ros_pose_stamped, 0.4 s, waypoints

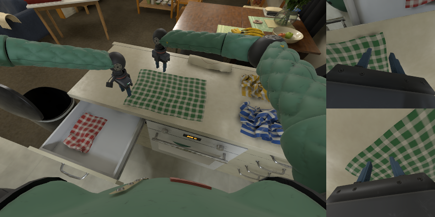R 876 15 991, 0 0 -100, -65 -76 0, 50. L 665 221 986, 0 0 -100, 65 76 0, 50. Base. Head 0 55. Camera 133 2 1580, 57 0 -82, 0 -100 0
right_pose: {position: {x: 0.8757, y: 0.0146, z: 0.9908}, orientation: {x: -0.939, y: 0.343, z: -0.002, w: 0.001}}
right_gripper: {position: 0.0501}
left_pose: {position: {x: 0.6647, y: 0.2207, z: 0.9858}, orientation: {x: -0.348, y: -0.938, z: 0.000, w: 0.001}}
left_gripper: {position: 0.0502}
base: {forward: 0.0000, left: 0.0000, turn_left: 0.000}
head: {pan: -0.002, tilt: 0.959}

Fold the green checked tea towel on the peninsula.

right_pose: {position: {x: 0.8005, y: -0.1015, z: 1.0202}, orientation: {x: -0.835, y: 0.550, z: 0.000, w: -0.001}}
right_gripper: {position: 0.0531}
left_pose: {position: {x: 0.6996, y: 0.2164, z: 1.0107}, orientation: {x: -0.552, y: -0.834, z: 0.000, w: 0.002}}
left_gripper: {position: 0.0532}
base: {forward: 0.0000, left: -0.0001, turn_left: 0.000}
